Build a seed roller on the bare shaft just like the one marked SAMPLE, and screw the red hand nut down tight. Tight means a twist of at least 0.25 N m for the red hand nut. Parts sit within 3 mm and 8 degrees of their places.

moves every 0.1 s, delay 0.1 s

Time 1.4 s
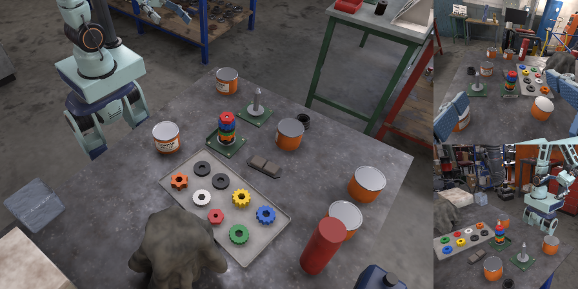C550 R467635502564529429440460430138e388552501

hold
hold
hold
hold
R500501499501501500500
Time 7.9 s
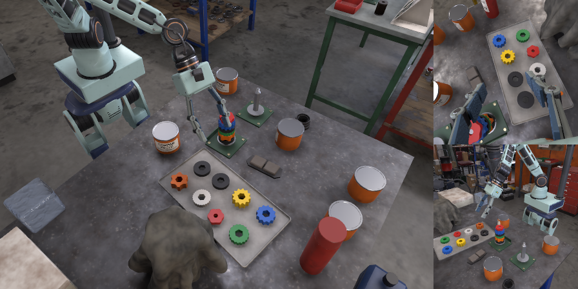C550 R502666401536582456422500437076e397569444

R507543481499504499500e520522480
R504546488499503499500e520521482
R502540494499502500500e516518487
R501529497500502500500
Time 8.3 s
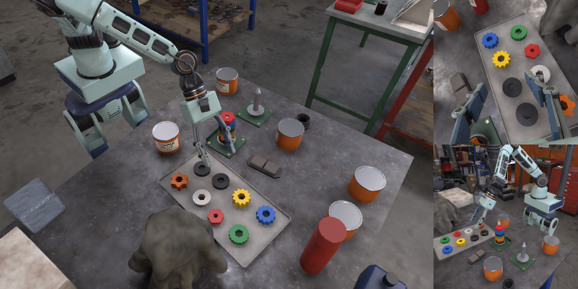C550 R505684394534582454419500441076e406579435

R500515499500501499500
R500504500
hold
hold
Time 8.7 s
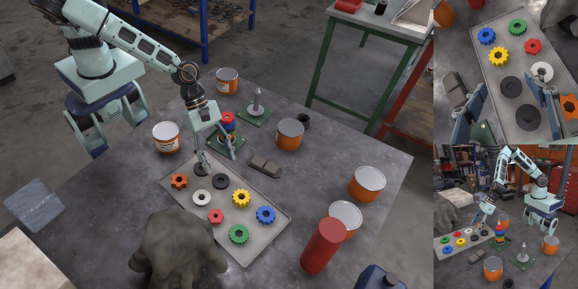C550 R505690393534582453419500442076e409583432

R501515496
R502528493
R502532494
R501528497e508518488
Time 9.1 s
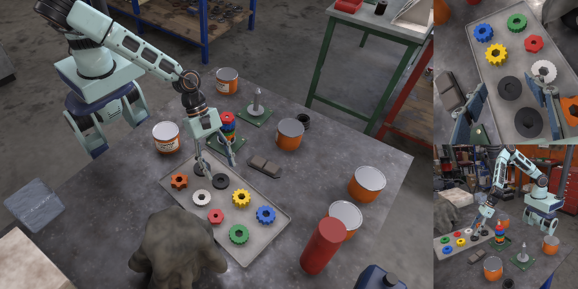C550 R506698391533582453419500442076e411587430

R500524499e506517489
R500521500e505514492
R500512500
hold
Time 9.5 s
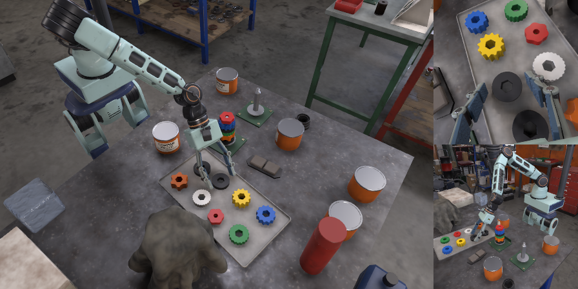C550 R506708391534582454419500442076e414594426

R499500500
R500500500500500500471
R500500500
hold
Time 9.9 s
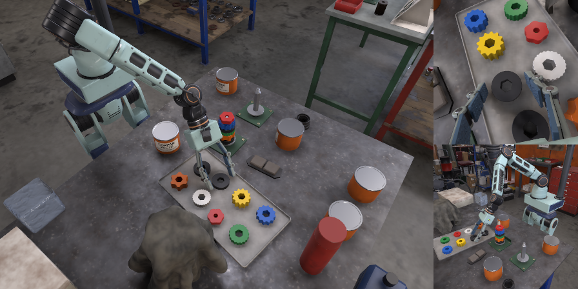C550 R506708391534582453419500442071e414594425

hold
hold
hold
hold
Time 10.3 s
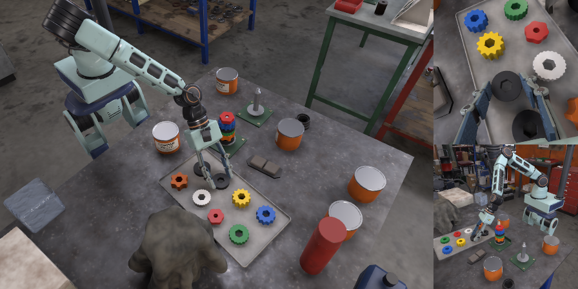C550 R506708391534582453419500442056e414594425

hold
R500485500
R502470502
R509461512500497501500e494478514
R518463523500494501500e498482514
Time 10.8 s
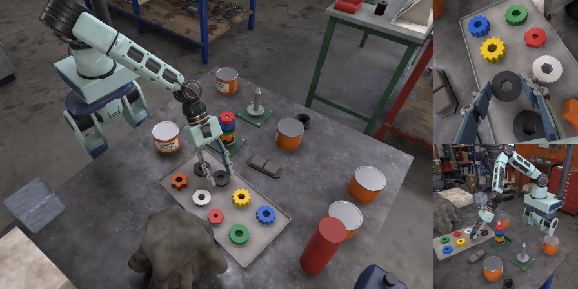C550 R506701391534582453419500442056e413590428

R525468531500491500500e503485513
R529473536500490500500e507490512
R530477538500490500500e509493510
R530478538500489500500e509495509
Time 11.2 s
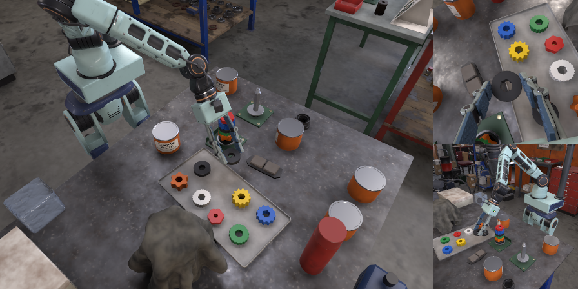C550 R516687404539582457426500433056e414584434

R528479539500489500500e509495508
R527480543500489500500e509496509
R523483545500489499500e509496509
R521486548501488499500
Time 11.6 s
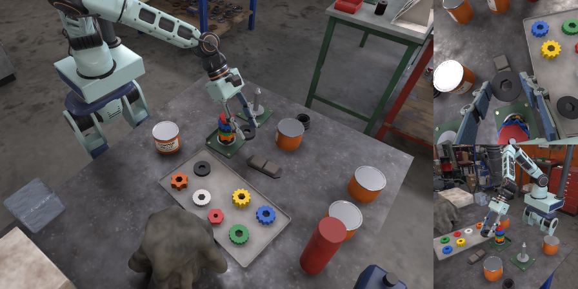C550 R528678421545582464438499422056e418581438

R517489549500489500500
R513493550500489500500
R510496552500489500500e509498508
R507498552501489500500
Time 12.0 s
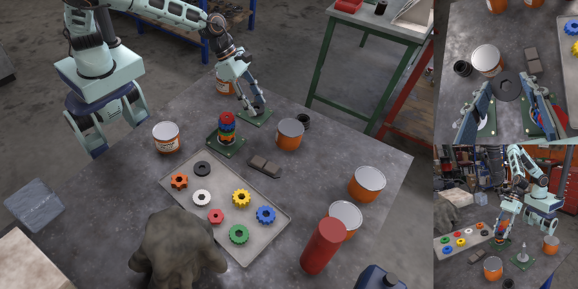C550 R535673442550582472452499412056e422579443

R507499551501490500500
R506499549500490500500
R504499538500492500500
R502499525501495500500
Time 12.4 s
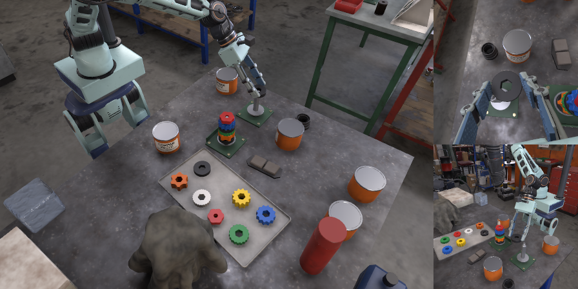C550 R538673464554582480466500406056e427578447

R501500513501497500500
R501500507
R501500504500499500500
hold
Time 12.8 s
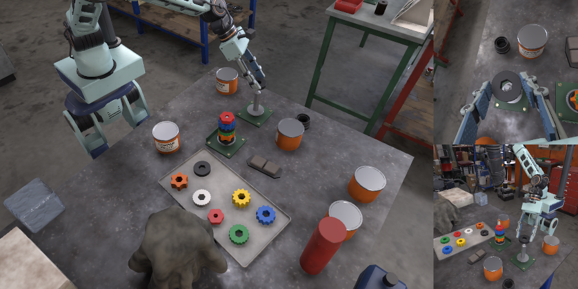C550 R539673472555582483471500404056e428578448

hold
hold
R500506499e503505496
R501513498
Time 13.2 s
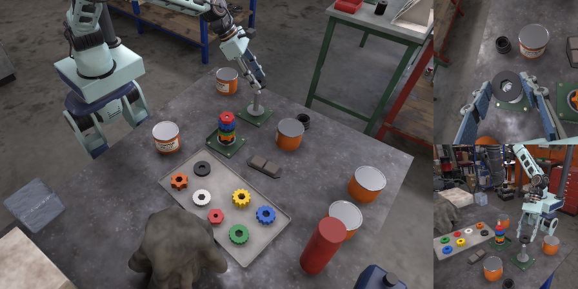C550 R539673472555582484472500404056e428578448

R501517498
R500517500
R500518500
R500520500
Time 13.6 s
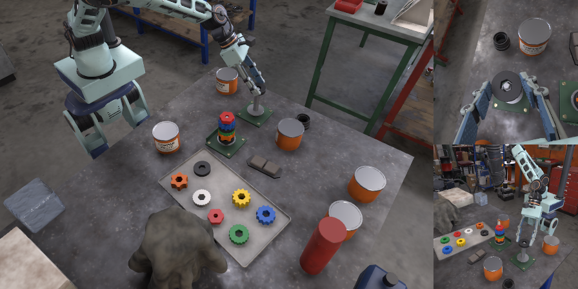C550 R539680472555582484471500404056e431581447

R500527500
R500534500e515518494
R500536500e516521493
R500535499e515521494
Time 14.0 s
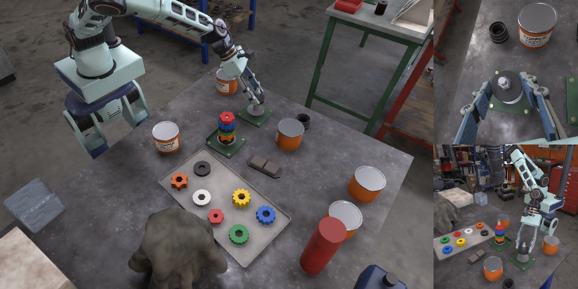C550 R539692472555582484471500404056e436586446

R500527500e511517495
R500518500
R500509499
hold
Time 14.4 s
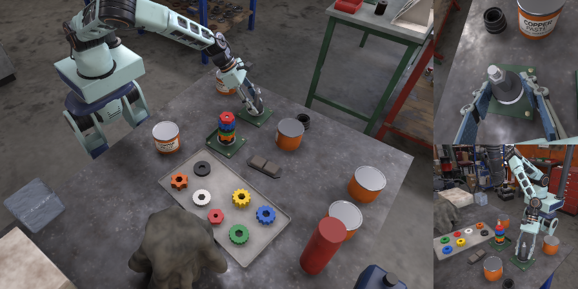C550 R539702472555582484472500404056e441593443

hold
R501501500500500500500
hold
hold
hold
R500500500
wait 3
R500500500500500500520
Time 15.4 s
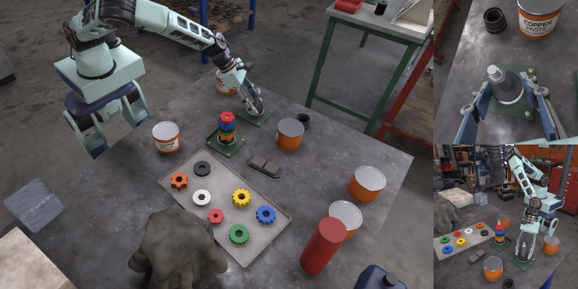C550 R539702472555582484472500404056e441593443

hold
hold
hold
hold
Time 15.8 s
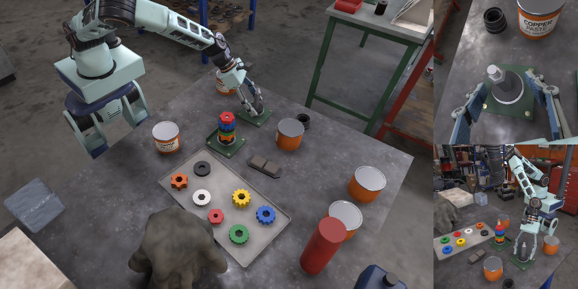C550 R539702472555582484472500404076e441593443

hold
R499498500
R492489502
R483477505
R474467505500501501500
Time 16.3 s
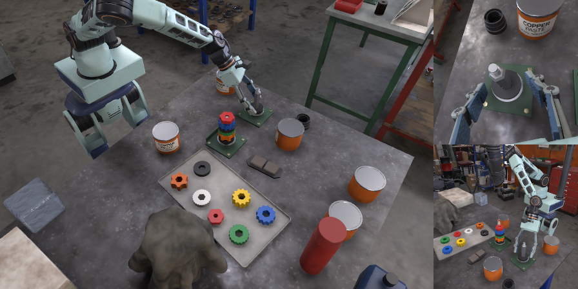C550 R537699472555582484472500404077e439591444

R468464502500502501500e467466509
R462467495500505501500e461466509
R459474486500507501500
R458482479500508501500
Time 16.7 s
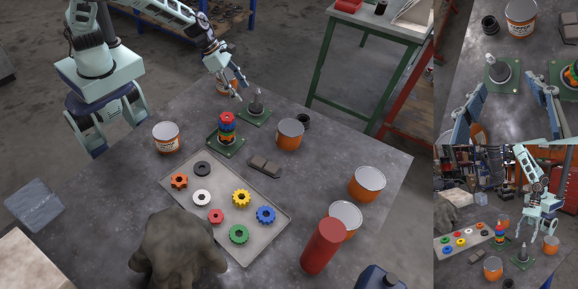C550 R522685471554582481467500406076e425577447

R457486474500510501500
R457489472500510501500e460478516
R457490471501510501500e460480519
R459493468501511501500e464482522
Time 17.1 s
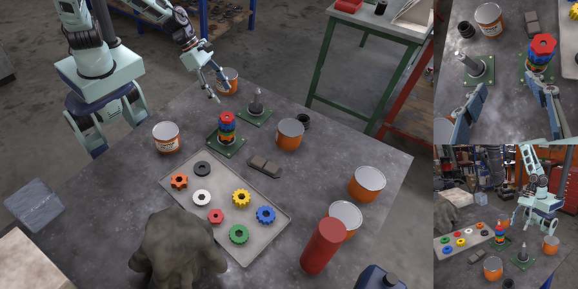C550 R504678460551582474454500411076e407565454

R462495465500511501500e470486522
R466499461500511501500e476491515
R469503458500511501500e483496506
R473507454500512501500e488501496
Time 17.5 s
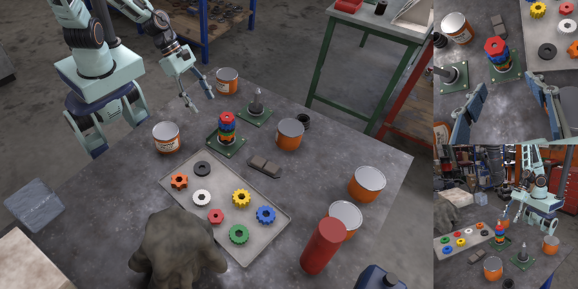C550 R488677444545583467440501420076e393559463

R477510453500512501500
R482513452500511501500
R485515452500510501500
R486516452500510501500e497516469
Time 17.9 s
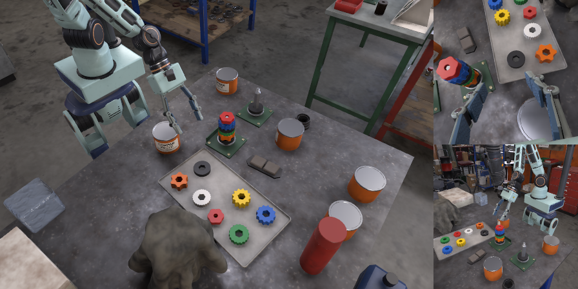C550 R479682424539583461428501431076e389561458

R486515451500510501500e496518470
R486515451500511501500e496518473
R486514454500510500500e498517477
R489511463500508500500e498513482
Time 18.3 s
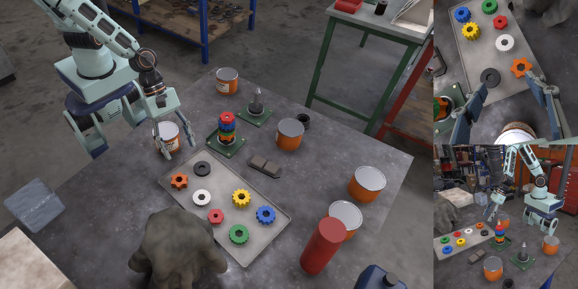C550 R473689403531584456418500442076e388568445

R491508472499506500500e499510486
R496504486
hold
hold
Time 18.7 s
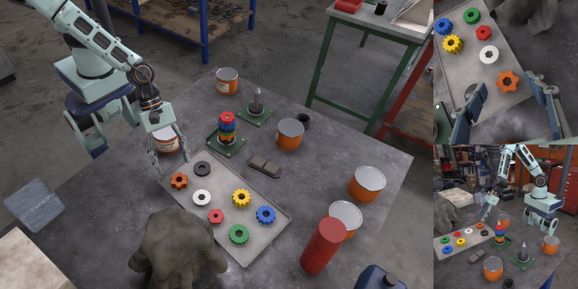C550 R470692393528584454415500448076e387573439

hold
hold
R501501499
R504509494500501500500
R507518489
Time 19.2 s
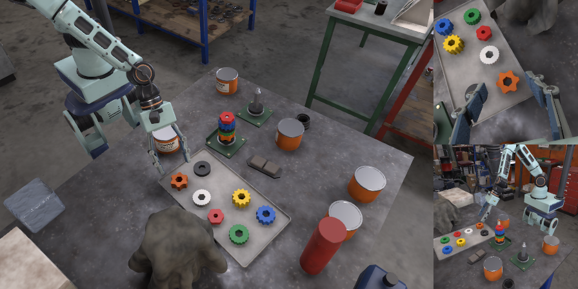C550 R470692393528584454415500448076e387573439

R506522491
R503522495
R501520498
R500518499e501516487
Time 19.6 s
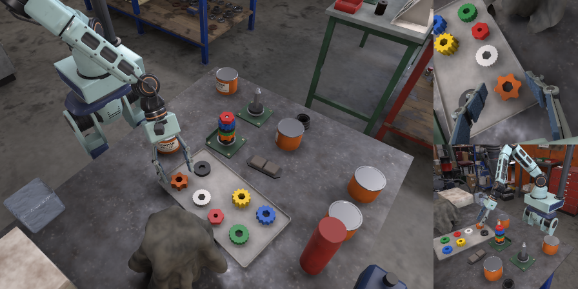C550 R473700390528584454414500449077e390580432

R500511500
hold
hold
R500500501500500500471
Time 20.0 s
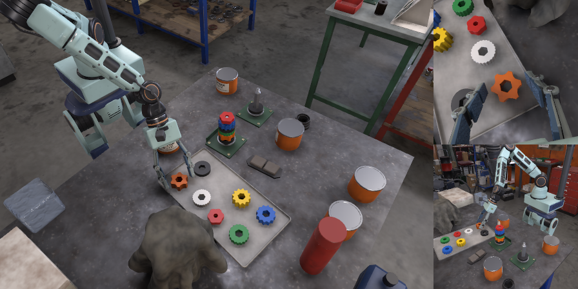C550 R473705390528584453414500449077e391584428

hold
R500500500
hold
hold
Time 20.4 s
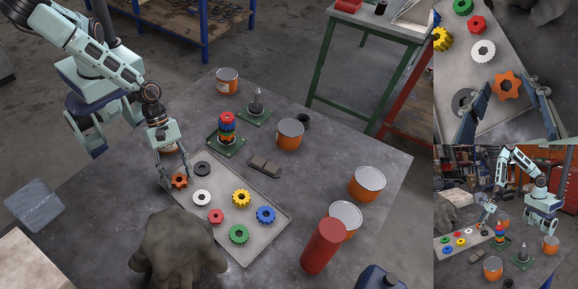C550 R473705390528584453414500449062e391584428

hold
hold
hold
R500484500
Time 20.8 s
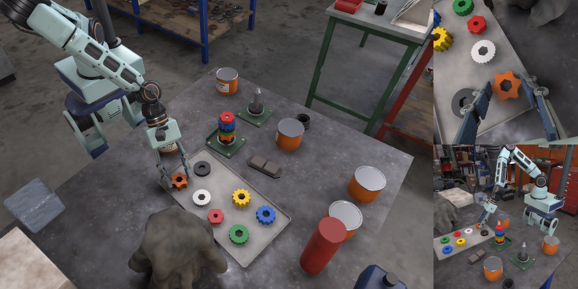C550 R473705390528584453414500449056e391584428

R502467502
R509457512500498501500e498470529
R517456521500496500500e499473529
R523459528500495500500e502477527
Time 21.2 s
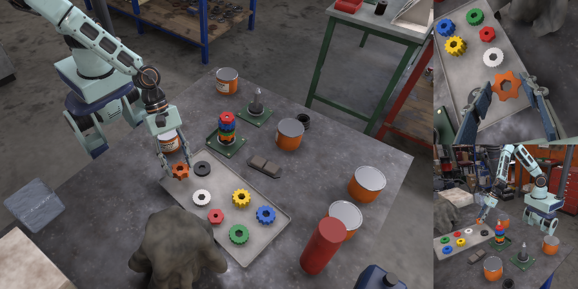C550 R475691393528584454415500447056e390576436

R527461533500495500500e504482524
R529465536501495500500
R530470536501494500500
R532473538500494500500
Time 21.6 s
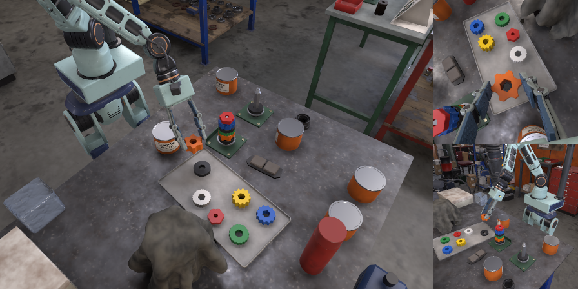C550 R486675407532584456419500441056e391567447

R533478540500494500500
R535485543500494500500e518500503
R536491543500494500500
R536496542500494500500
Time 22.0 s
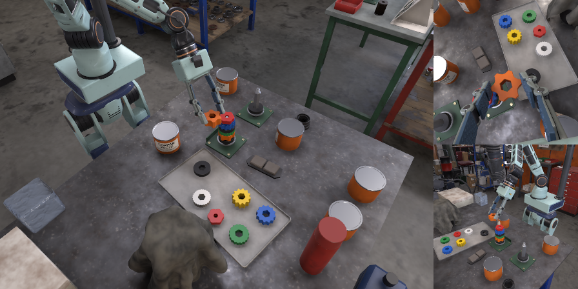C550 R499667423535584459424500435056e398565451

R536499543501494499500
R535502543501495499500e531509498
R536503544500494499500e535512498
R536504544500494500500
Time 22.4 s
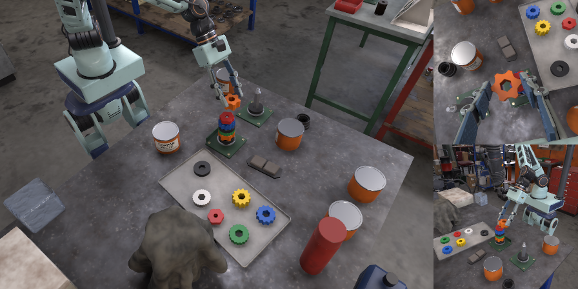C550 R516667444539584462430500428056e411568451

R535505543500494500500
R535506543500495499500
R533507541500495499500e535517507
R526506532500496499500
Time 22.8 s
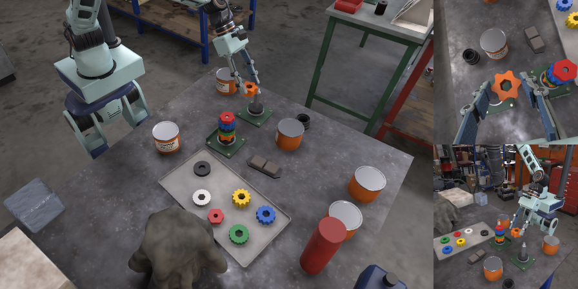C550 R532669463541584465436499423056e427574454

R518503522501497499500
R511501513501498499500
R505501507500498500500
R502501503500499500500
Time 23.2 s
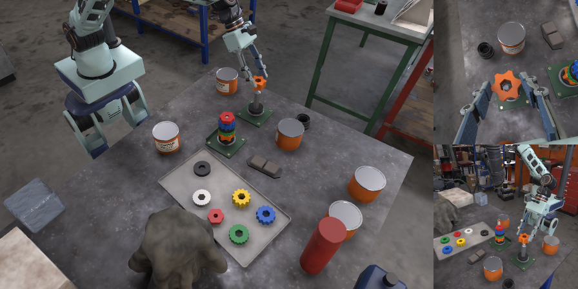C550 R539671471543584467440500420056e436579456

hold
hold
R501504500
R502509500
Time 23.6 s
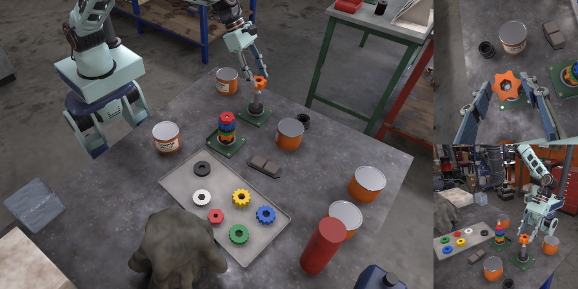C550 R539671472543584468440500420056e437579456

R502514500
R500515500
R500516500
R500517500
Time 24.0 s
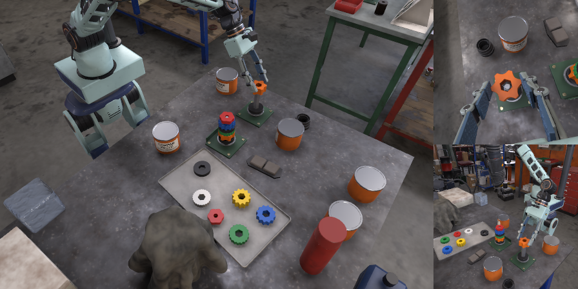C550 R539677472543584468440500420056e439581456

R500523500e510511496
R500529500e512514496
R500531500e512514497
R500529500e512514498
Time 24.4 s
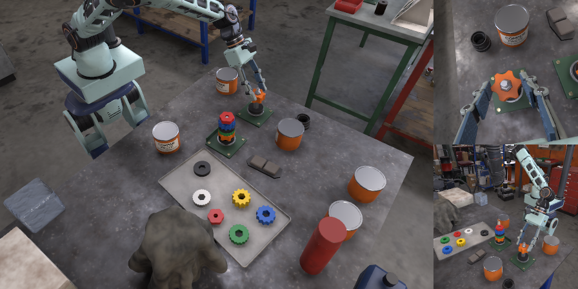C550 R539686472543584467440500420056e443585455

R500523500e510512498
R500516500
R500508500
hold
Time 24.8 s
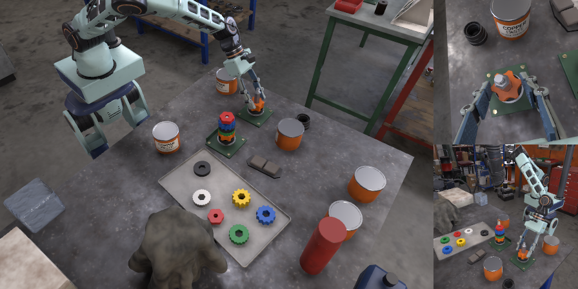C550 R539696472543584468440500420056e447590454

hold
R500500500500500500500
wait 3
R500500500500500500515
hold
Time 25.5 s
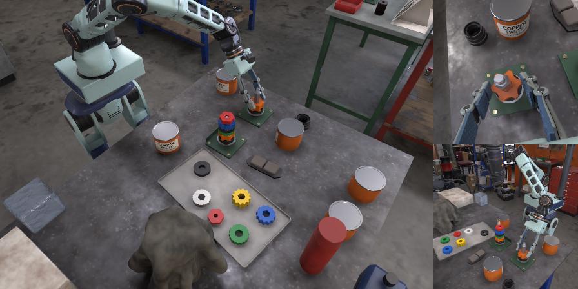C550 R539696472543584467440500420056e447590454

hold
hold
R499495501
R494482504
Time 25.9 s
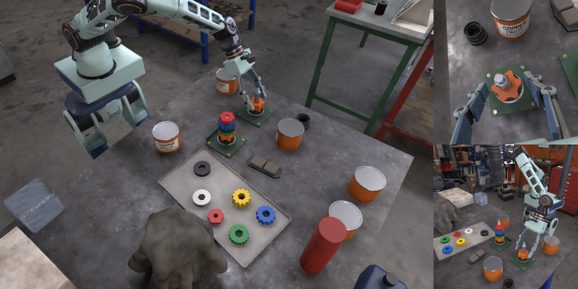C550 R539696472543584467440500420072e447590454

R490467506500501500500
R487455504500502500500e477474505
R488453494500503500500e474476502
R491461475499506500500e476482498
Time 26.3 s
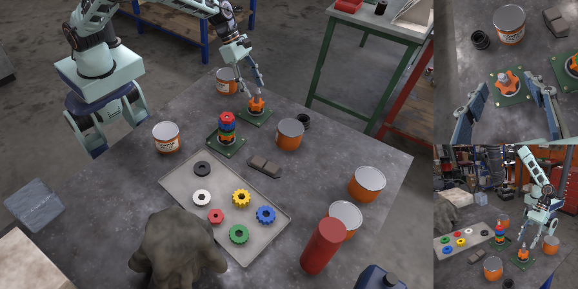C550 R535681473543584467439500421072e440582456

R495473458499509500500
R500485448499511500500
R501492443499512500493
R499499443499512500500
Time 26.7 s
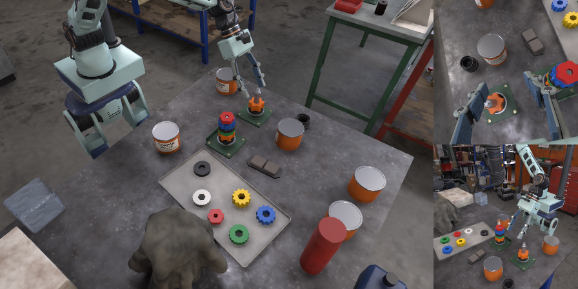C550 R534671458539583461430500429072e432576454

R498503444498512499500e498508487
R496506445498511499500e499510486
R494509445498511499500e499511486
R492512445498511499500
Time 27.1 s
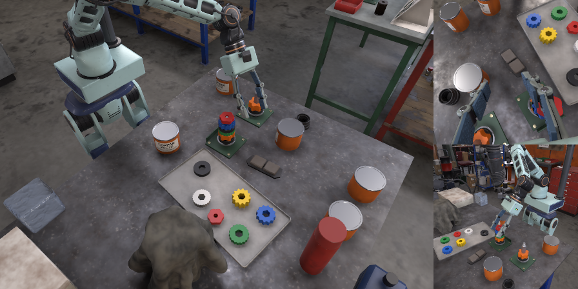C550 R532672430531582453417499444065e431580448

R491514446498511499500
R491514447498511499500
R491514447498511499500
R490515446498511499500e504519484
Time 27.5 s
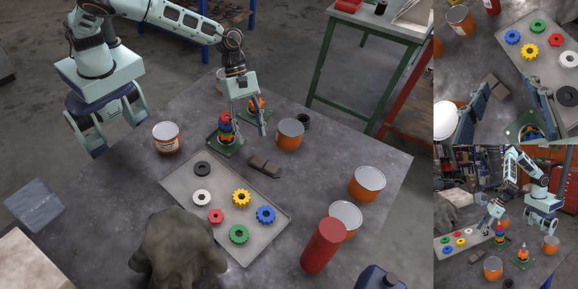C550 R529678407524581446409499458065e431585443

R490515446499511499500
R491515447499511499500
R491514447498511499500
R491515447498511499500
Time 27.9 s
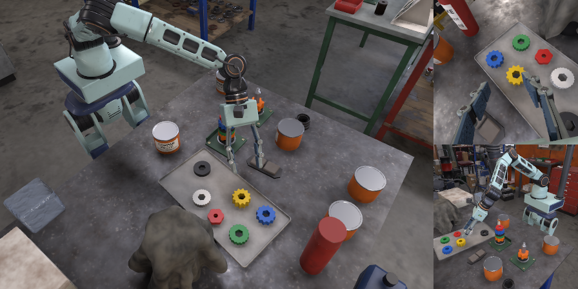C550 R525685384515580442403499474065e433594436

R490515447498511499500e508529487
R490515447498511499500e510533488
R491514451498510499500e510532491
R493511460498508499500
